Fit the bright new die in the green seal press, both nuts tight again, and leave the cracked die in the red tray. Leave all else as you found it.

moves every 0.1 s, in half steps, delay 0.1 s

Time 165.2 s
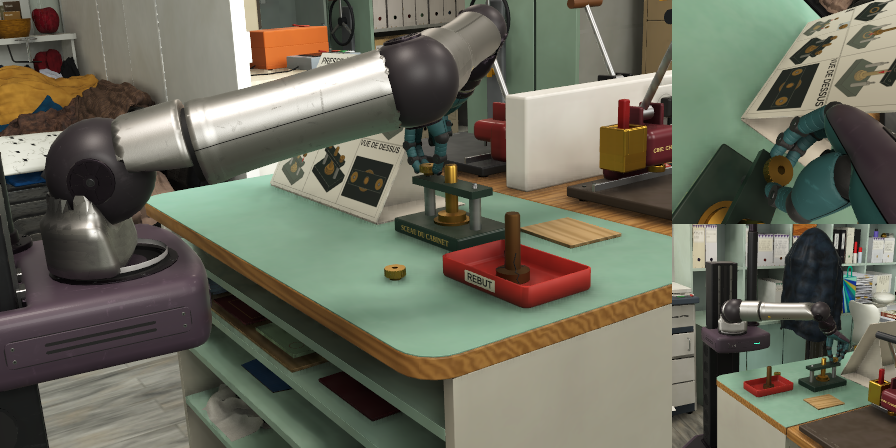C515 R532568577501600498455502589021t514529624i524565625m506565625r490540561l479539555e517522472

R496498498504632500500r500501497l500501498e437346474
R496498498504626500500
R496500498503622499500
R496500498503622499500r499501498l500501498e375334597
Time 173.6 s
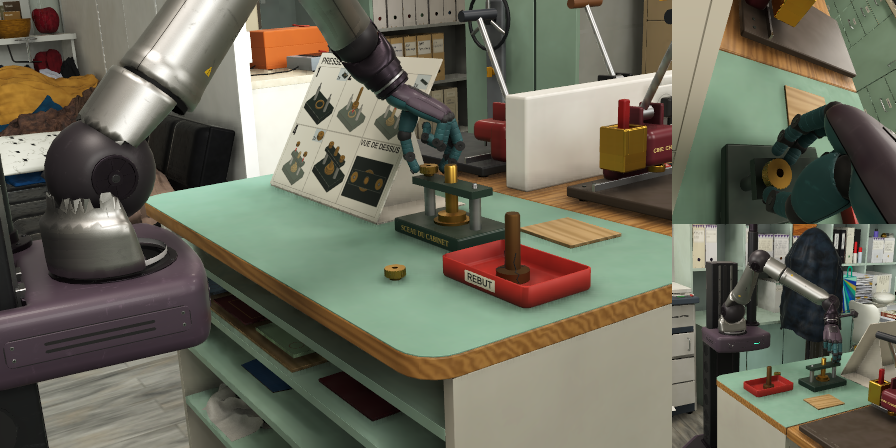C515 R532568577499600499600501507030t515524624i524569625m506569625r490543556l478542551e483475496

R496498498503366499500t500499500r500499501l500499501
R499496497503372499500i500501500m500501500r500498504l500499504e605576378
R501494498503376499500
R504492497504376500500r500499504l501499503
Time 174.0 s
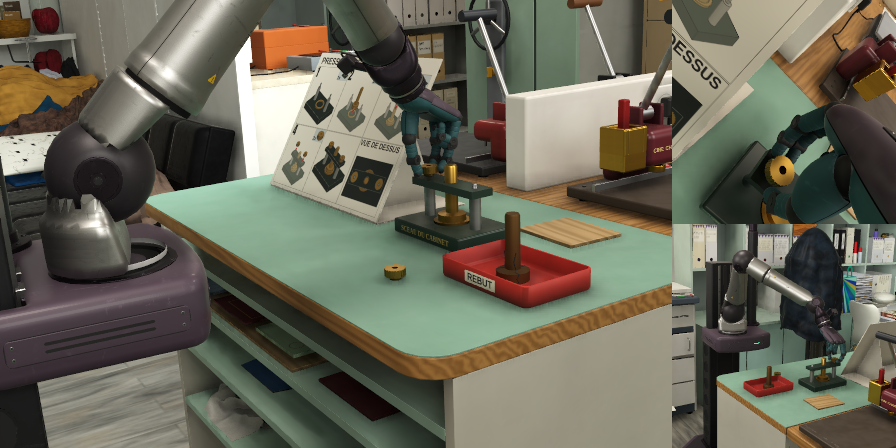C515 R531568577499600498570502572030t514523624i524568625m506569625r490542557l478541552e492478479

R504490497504374500500
R504492495505372503500r500500502l501499502e603686457
R502494496504364502500r500500502l501499503e583682503
R502498496503358504500r500500502
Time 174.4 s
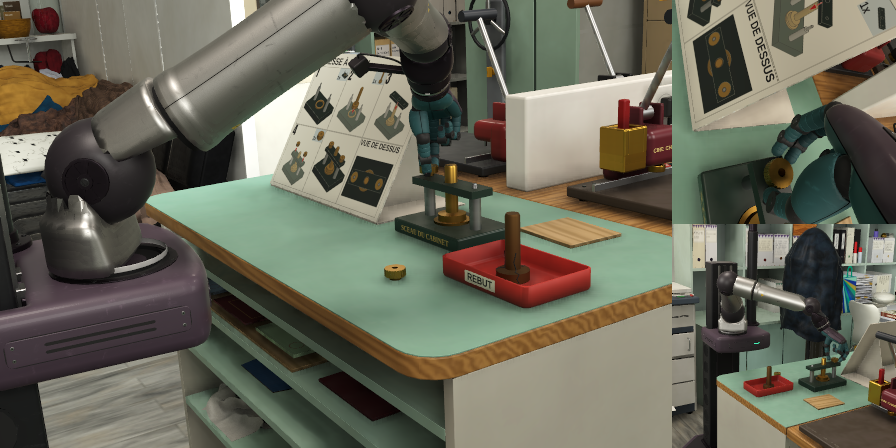C515 R532568577501600498512502599031t514523624i524569625m506570625r490541561l478540555e509500466

R499502497503354504500r500500502l500500502
R497504496503350504500r500500502l500500502
R496506498501350503500t501501500r500500502e490568662
R495504497500360504500
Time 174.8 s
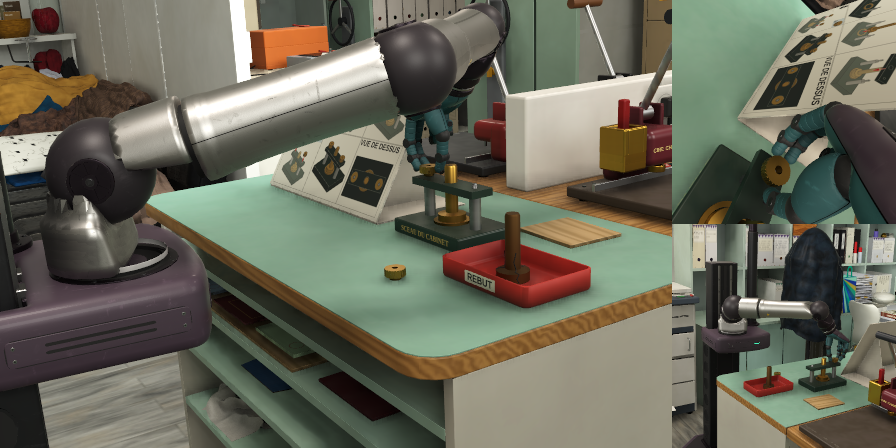C515 R533568577502600499441502581031t514523624i524569625m506570625r490541564l479539558e517521476

R494502499498398504500r500499501
R493500496498440504500
Rr500500501
hold
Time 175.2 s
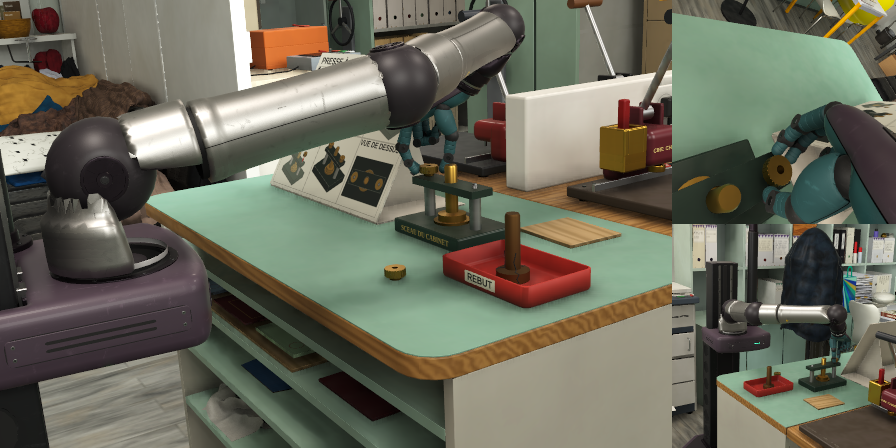C515 R532568577501600500406500533031t515524624i524569625m506570625r490540566l479539559e514527497

hold
hold
R498498499500502500500t500504500i500496500m500495500
R499498497500506500500
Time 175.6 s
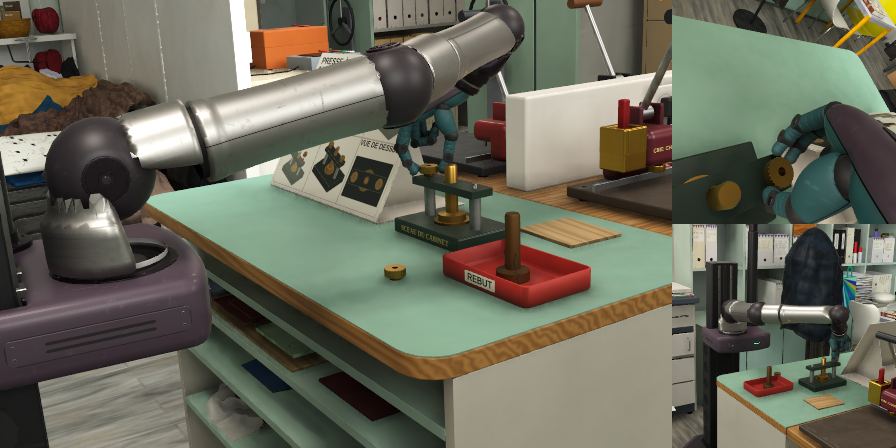C515 R532568577500600500404500529031t515524624i524569625m506570625r490540566l479539559e513527498

R499498497500516500500i500496500
R499498497500530500500t500498500i499495500m501500500
R499498497501564498500m500501500
R501498498501598498500t501505499i499499499m500498499e527484377
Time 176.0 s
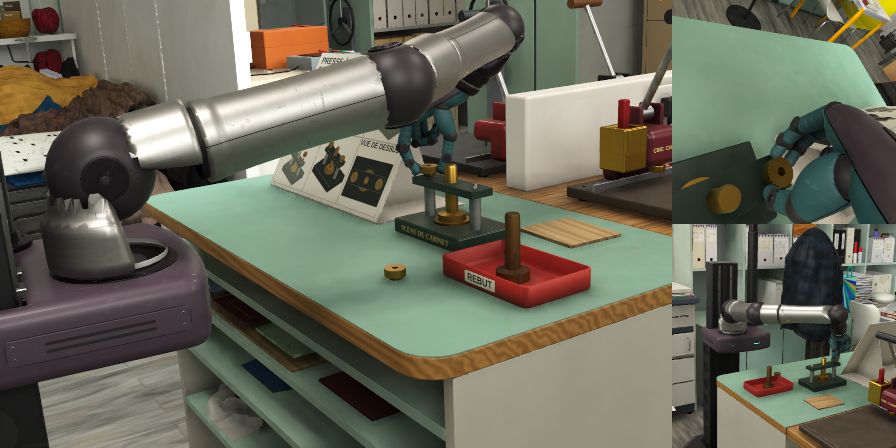C515 R532568577500600500406500535025t515525624i524565625m506566625r490540566l479539559e514526496

R502498496501626498500t501515497i499495498m499493498r500500497l500500498
R499498497502638501500t502524493i498490496m499489496l501500497
R499498497504644502500t502526492i498486496m499487495r500500497e488420369
R497498496504644500500r500500497l501501497
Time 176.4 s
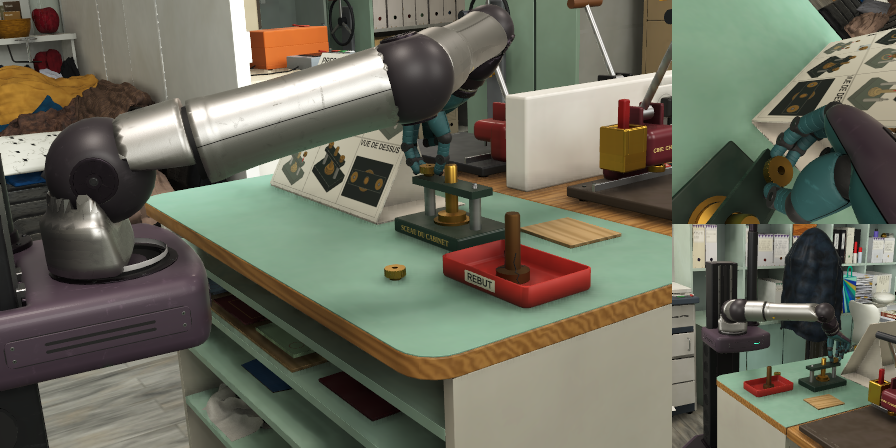C515 R532568577501600498439502579022t515528624i524565625m506565625r490540564l479539558e517522477

R497498496504638500500t502525491i498486495r500500497e447360440
R496498498504630500500r500500497l500500498
R496500498504624500500i498486496r500500497l500500498
R496500498503622499500e384334572
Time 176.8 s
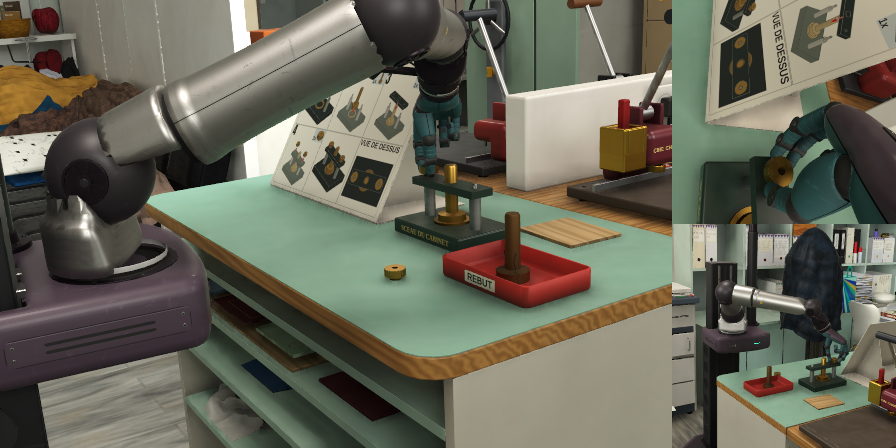C515 R532569577500600498508502600021t515528624i524564625m506564625r490540561l479540555e511503466

R497500496503620499500i497487496r500501497l500501498
R499498497503622499500
R499498497503626499500e393424617
R502496496501634498500m500487495r500501499l500501499
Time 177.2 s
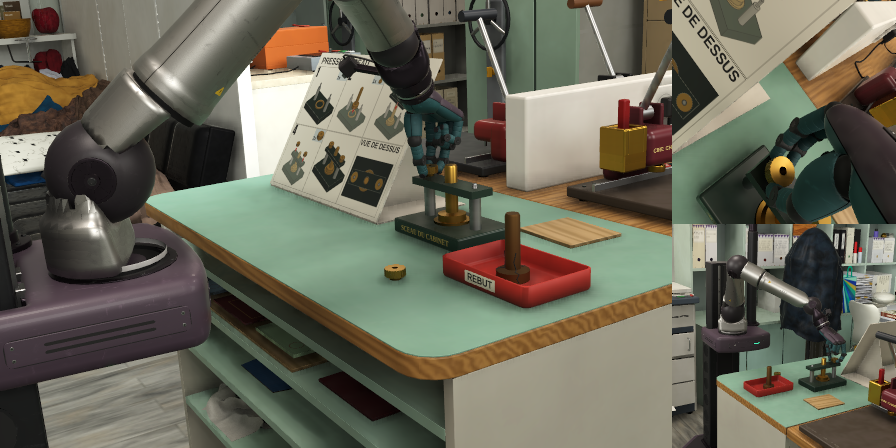C515 R532569577499600499566502575021t513529624i524564625m505565625r490541558l479541552e493479478

R502496496501640498500
R501496498499644497500e464518618
R499498497499646497500m500488495r499501499
R499498497497646496500
